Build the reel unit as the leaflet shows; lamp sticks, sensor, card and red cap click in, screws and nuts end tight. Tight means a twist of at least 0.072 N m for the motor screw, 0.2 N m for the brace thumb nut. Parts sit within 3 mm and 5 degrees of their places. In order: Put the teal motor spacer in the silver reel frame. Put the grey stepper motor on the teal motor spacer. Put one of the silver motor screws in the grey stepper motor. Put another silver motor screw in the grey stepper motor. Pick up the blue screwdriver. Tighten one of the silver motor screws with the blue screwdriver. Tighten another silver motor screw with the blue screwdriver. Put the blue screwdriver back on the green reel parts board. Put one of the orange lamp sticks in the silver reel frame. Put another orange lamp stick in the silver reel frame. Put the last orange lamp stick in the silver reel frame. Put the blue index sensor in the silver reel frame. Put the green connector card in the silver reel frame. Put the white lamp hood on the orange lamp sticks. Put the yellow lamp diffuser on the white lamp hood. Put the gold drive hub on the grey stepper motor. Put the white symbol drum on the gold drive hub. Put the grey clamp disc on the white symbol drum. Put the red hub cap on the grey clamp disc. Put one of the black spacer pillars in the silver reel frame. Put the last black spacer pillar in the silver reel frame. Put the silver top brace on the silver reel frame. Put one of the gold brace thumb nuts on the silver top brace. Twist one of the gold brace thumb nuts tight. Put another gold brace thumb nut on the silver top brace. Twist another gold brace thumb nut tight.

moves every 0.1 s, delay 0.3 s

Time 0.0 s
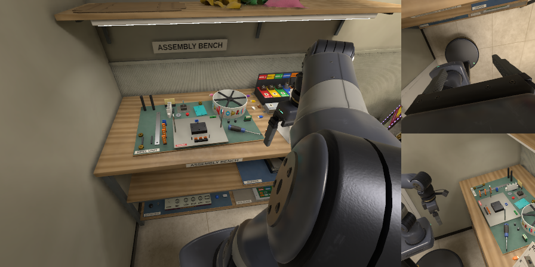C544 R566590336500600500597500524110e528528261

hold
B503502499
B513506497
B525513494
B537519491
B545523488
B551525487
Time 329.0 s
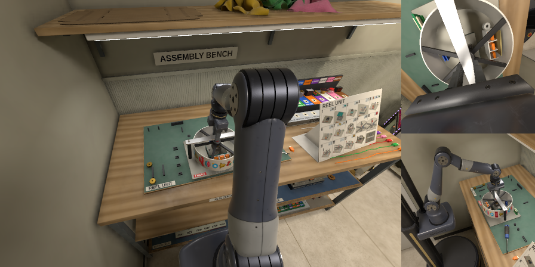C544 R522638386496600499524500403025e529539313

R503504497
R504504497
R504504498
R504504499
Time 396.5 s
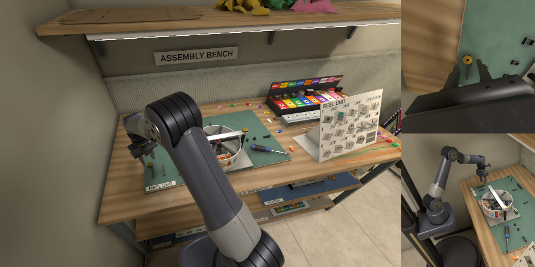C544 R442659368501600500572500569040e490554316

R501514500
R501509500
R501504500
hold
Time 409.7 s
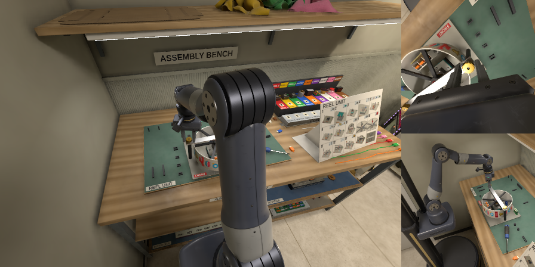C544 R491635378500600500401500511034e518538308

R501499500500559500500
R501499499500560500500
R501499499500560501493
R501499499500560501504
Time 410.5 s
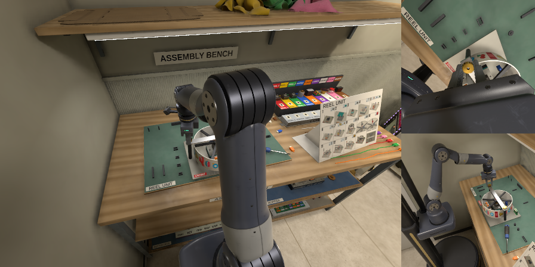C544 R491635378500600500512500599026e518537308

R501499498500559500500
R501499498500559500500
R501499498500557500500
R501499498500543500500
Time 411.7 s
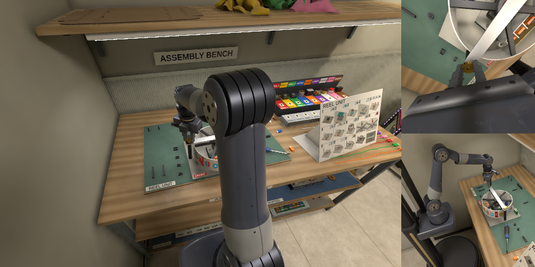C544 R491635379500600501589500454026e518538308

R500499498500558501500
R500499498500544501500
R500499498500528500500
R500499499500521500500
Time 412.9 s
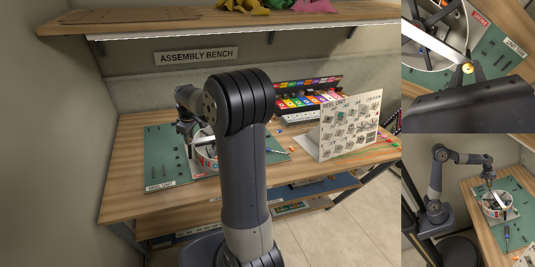C544 R491635378501600500449500414026e518538308

R501499500500441500500
R501499499500441500500
R501499499500440500500
R501499499500439500500
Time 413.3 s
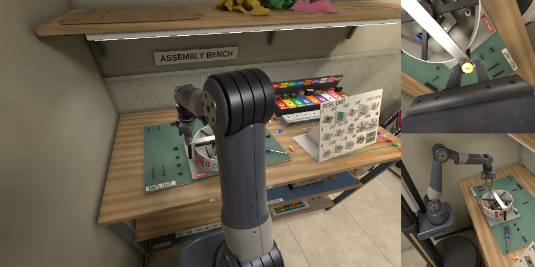C544 R491635378501600500493500400033e518538308

R501499500500439500500
R501499500500439500500
R500500499500440500500
R500500499500440500500
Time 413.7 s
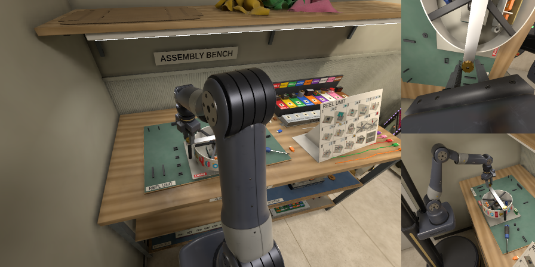C544 R491635378500600500574500432033e518537308

R501499499500440500500
R501499500500441500500
R501500500500439500500
R501500499500440500500
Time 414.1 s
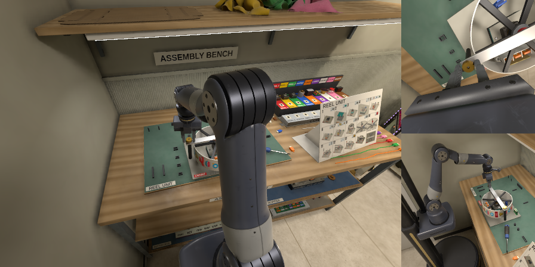C544 R491635378500600500599500514033e518537308

R501499499500441499500
R501499499500441499500
R500500499500441500500
R501500500500440500500
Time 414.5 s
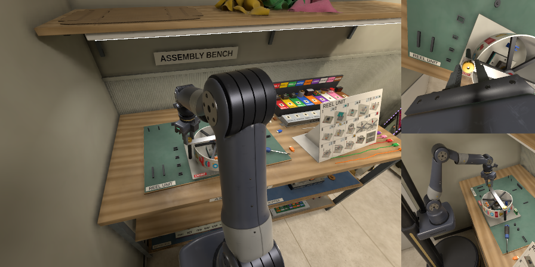C544 R491635378500600500550500587033e518537308

R501499500500440500500
R501499499500441500500
R500499499500439500500
R500499499500441500500
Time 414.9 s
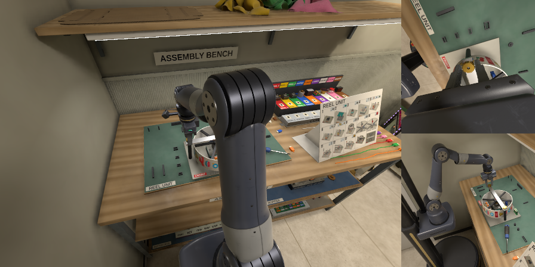C544 R491635378500600500465500594033e518538308

R501499500500443500500
R501500500500464500500
hold
hold
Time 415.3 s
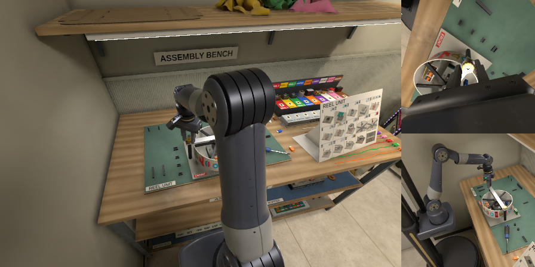C544 R491635378500600500405500532033e518538308

R501499499
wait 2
R501499499500525500489
R501499499500549500500
R501500500500559500500
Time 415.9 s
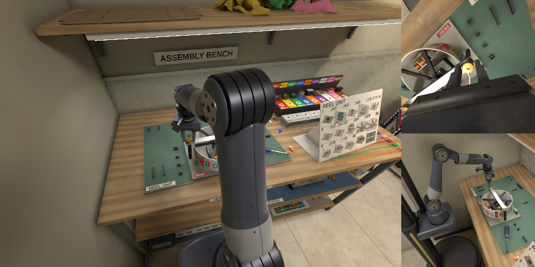C544 R491635378500600500401500511033e518538308

R501500500500560500494
R501500499500559500500
R501500499500558500500
R501500499500544500500
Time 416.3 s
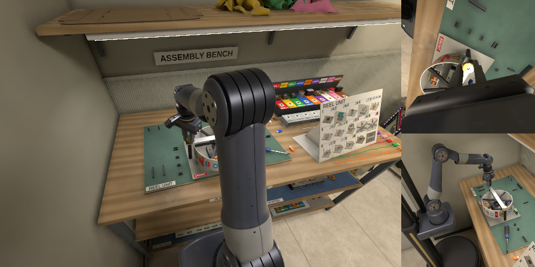C544 R491635378500600500423500564026e518538308

R502500499500529500500
R502500499500521500500
R502500499500520500500
R502500499500520500500
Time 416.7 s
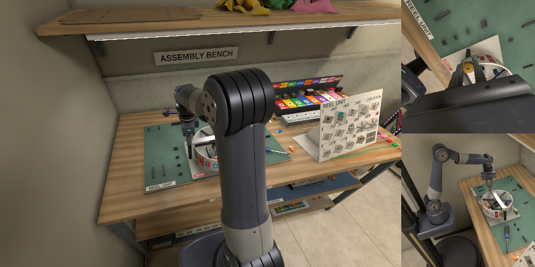C544 R490635378500600500491500600025e518538308

R502500499500522500500
R502500498500536500500
R502500498500549500500
R501500498500541500500
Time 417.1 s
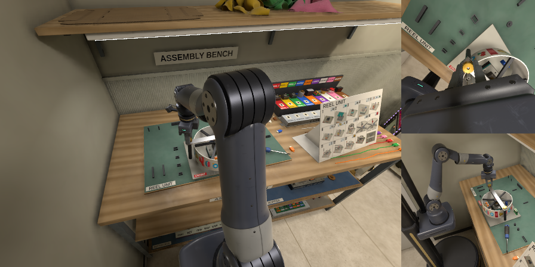C544 R491635378500600500522500597025e518538308

R501500498500528500500
R501500498500521500500
R501500498500520500500
R501500498500519500500
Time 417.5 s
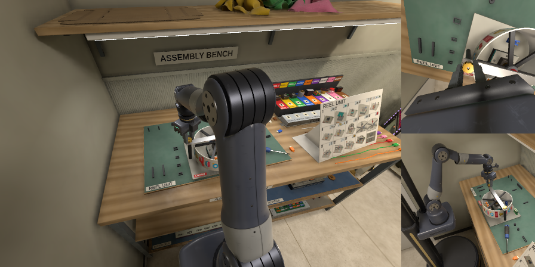C544 R491635378500600500572500569025e518538308

R501500498500522500500
R501500498500536500500
R501500498500548500500
R501500498500542500500
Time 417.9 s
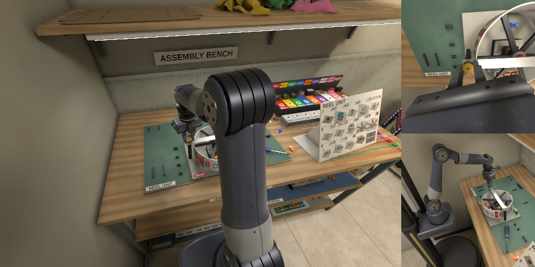C544 R491635379500600500590500544025e518538308

R501500498500528500500
R500500498500521500500
R500500498500520500500
R500500498500519500500
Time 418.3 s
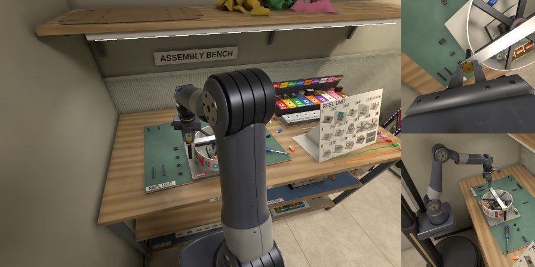C544 R491635379500600500599500487025e518538308

R500500498500522500500
R500500498500536500500
R500500498500551500500
R500500498500558501500
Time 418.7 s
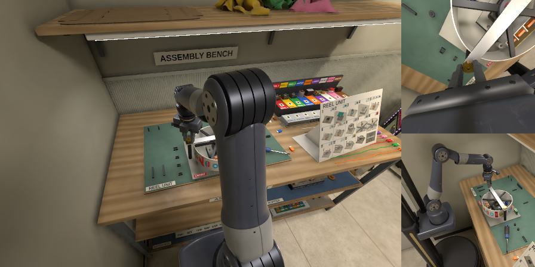C544 R491635379500600500591500458025e518538308

R500500498500559501500
R500500498500560500500
R500500498500560500500
R500500499500559500500
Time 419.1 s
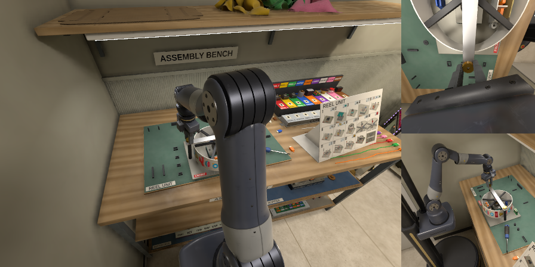C544 R491635378501600500553500415025e518537308

R500500499500554501510
R500500499500528500508
R500500499500497500500
R500500500500483500500
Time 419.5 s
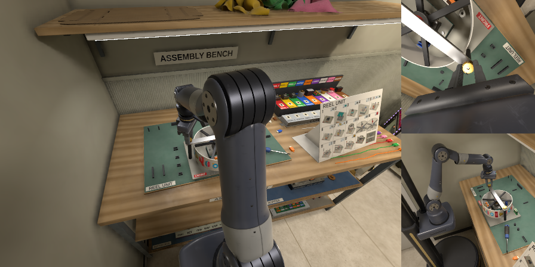C544 R491635378501600500468500405025e518538308

R501499500500480500500
R501499500500480500500
R501499499500477500500
R500499499500464500500
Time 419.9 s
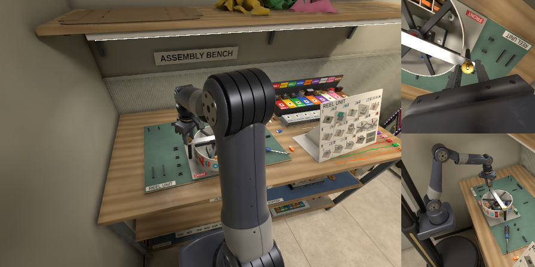C544 R491635378500600500444500417033e518538308

R500499499500449500500
R501499500500442500500
R501499500500440500500
R501499499500440500500
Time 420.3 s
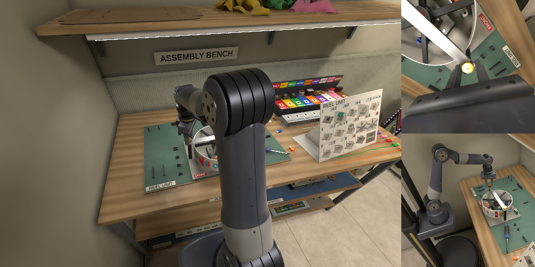C544 R491635378501600500484500401033e518538308

R501499499500441500500
R501500499500440500500
R501500500500439500500
R501499500500440500500
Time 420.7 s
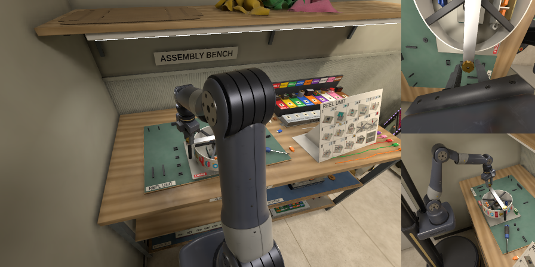C544 R491635378501600500557500418033e518537308

R500499499499440500500
R500500499500441500500
R501500500500441500500
R501499499500440500500
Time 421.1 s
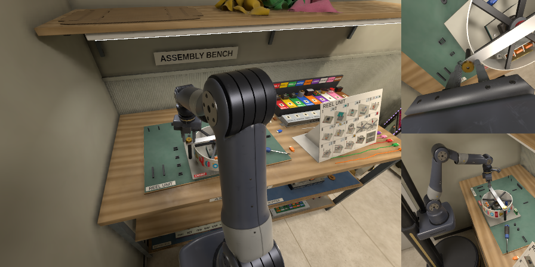C544 R491635378500600501600500505033e518537308

R501499499500440500500
R501499499500440500500
R501500500500441500500
R500500500500441500500
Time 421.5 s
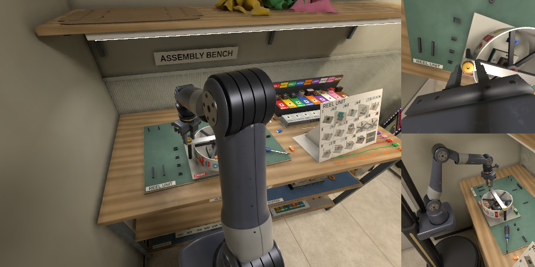C544 R491635378500600500568500573033e518537308

R500499499500440500500
R501499499501439500500
R501499499501440500500
R501499499500440500500
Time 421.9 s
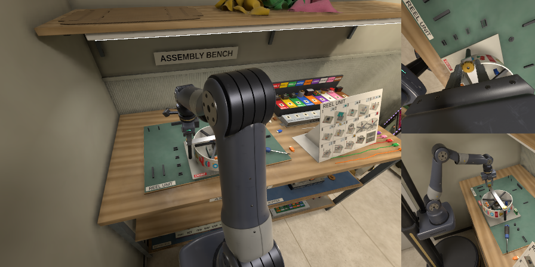C544 R491635378500600500487500599033e518538308

R501500500500445500500
R501500500500465500500
hold
R500499499500498500500
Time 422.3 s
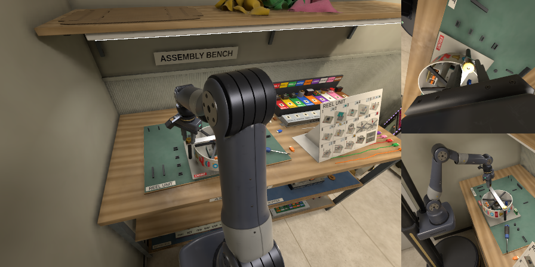C544 R491635378500600500409500541033e518537308

hold
R501499499500504500488
R501500500500525500500
R501500500500547500500
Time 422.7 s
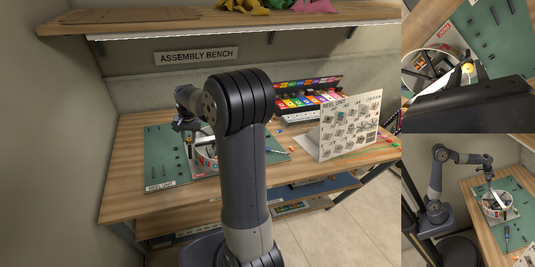C544 R491635378500600500401500511033e518538308

R501500500500558500500
R501500500500557500500
R501500499500544500494
R501500499500530500500
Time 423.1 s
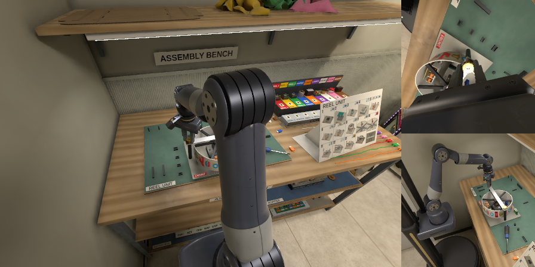C544 R491635378500600500411500545026e518538308

R501500499500522500500
R501500499500520500500
R501500499500519500500
R502500499500522500500
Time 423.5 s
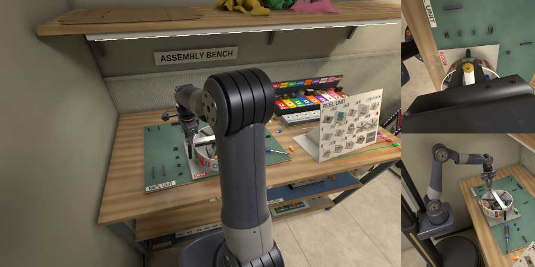C544 R491635378500600500461500592026e518538308

R502500499500536500500
R502500499500551500500
R502500499500559500500
R501500499500557500500
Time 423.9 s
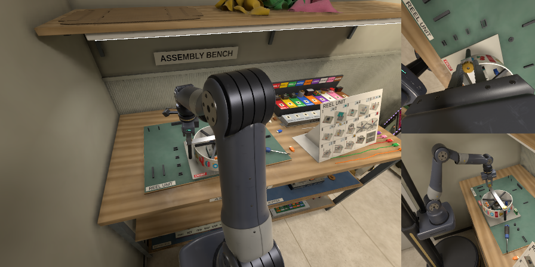C544 R491635378500600500493500600026e518538308

R501500498500543500500
R501500498500528500500
R501500498500521500500
R501500498500520500500
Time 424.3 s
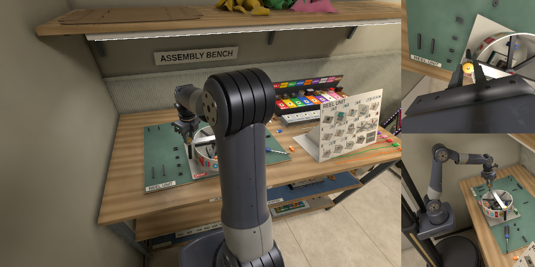C544 R491635378500600500568500573026e518538308

R501500498500519500500
R501500498499522500500
R501500498499536500500
R501500498500549500500
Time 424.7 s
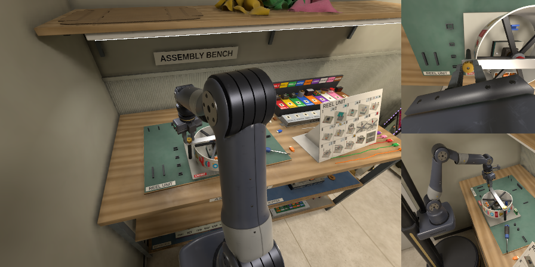C544 R491635378500600501586500550026e518537308

R501500498500542500500
R501500498500527500500
R500500498500521500500
R500500498500520500500
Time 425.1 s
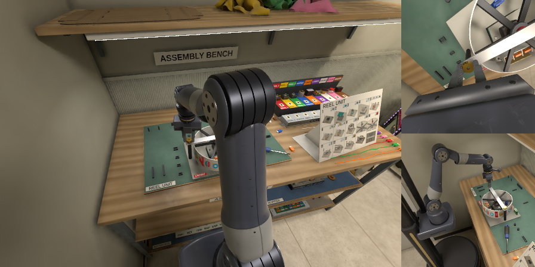C544 R491635379500600501600500493026e518537308

R500500498499520501500
R500500498499522501500
R500500498500536500500
R500500498500551500500
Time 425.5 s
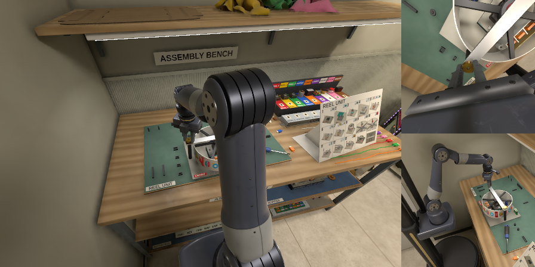C544 R491635379501600501592500461026e518537308

R500500498500558501500
R500500498500557501500
R500500498500543500500
R500500499500527500500
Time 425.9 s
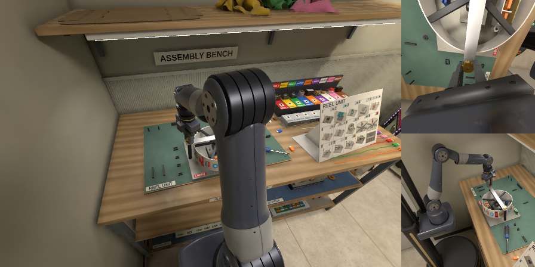C544 R491635378501600500562500422026e518538308

R500500499500521500500
R500500499500520500500
R500500499500520501500
R500500499500522501500
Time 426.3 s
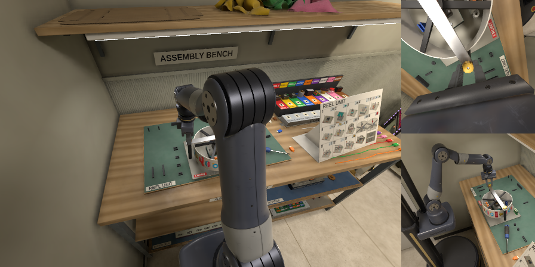C544 R491635378501600500499500400026e518538308

R500500499500536500500
R500500499500543500510
R500500499500509500508
R500500499500468500500
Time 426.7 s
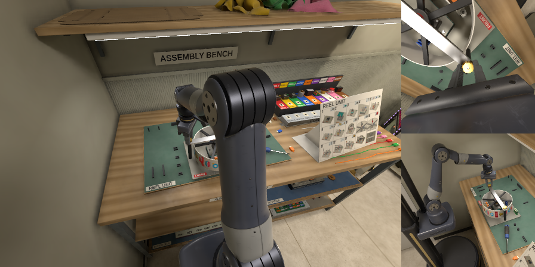C544 R491635378500600500465500406026e518537308

R500499500500460500500
R501499500500472500500
R501499500500479500500
R501499499500480500500
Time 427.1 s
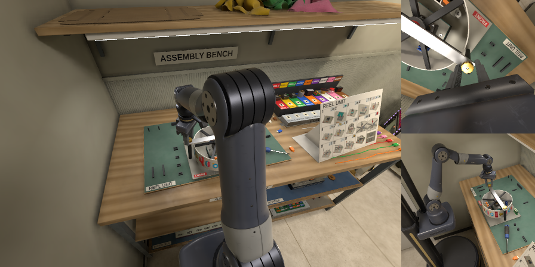C544 R491635378501600500468500405034e518538308

R501499499500480500500
R501499499500478500500
R501500500500464500500
R501500500500450500500
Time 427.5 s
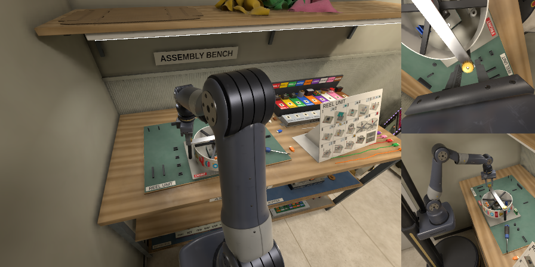C544 R491635378501600500500500400034e518538308

R501499500500442500500
R501499499500443500500
R500499499500456500500
R500499499500471500500
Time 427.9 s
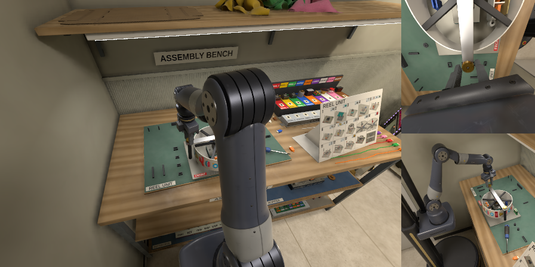C544 R491635378501600500557500418034e518538308

R501499500500479500500
R501500500500480500500
R501500499500480500500
R501499499500478500500
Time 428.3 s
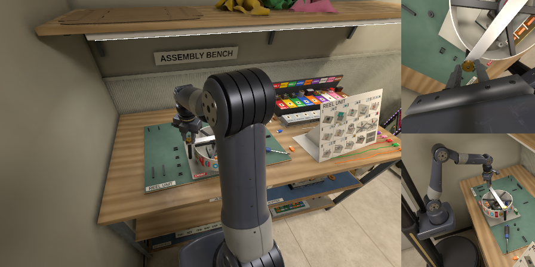C544 R491635378501600500593500463034e518537308

R501499499500464500500
R501499500500450500500
R500500500500442500500
R500500499500441500500
